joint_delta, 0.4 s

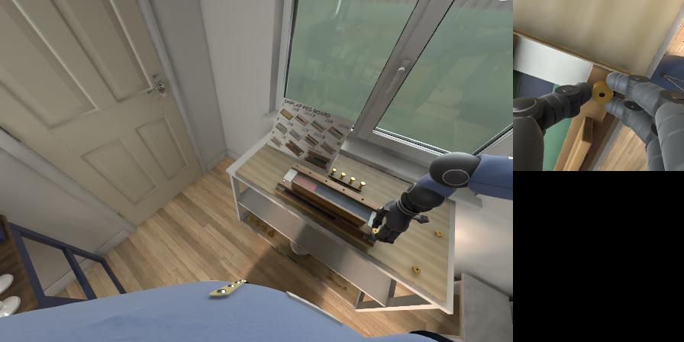R joints 105 68 -127 132 -69 -11 -23, 500 -397 830, 0 0 -100, -99 12 0, 14, tips 0 -18 176, 15 18 178, -15 19 178. Torso joints 702. Base. Camera 130 10 1513, 63 15 -76, 23 -97 -1

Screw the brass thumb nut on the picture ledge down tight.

R489507513500493498956486t500511496i500492497m500491497 B500500500
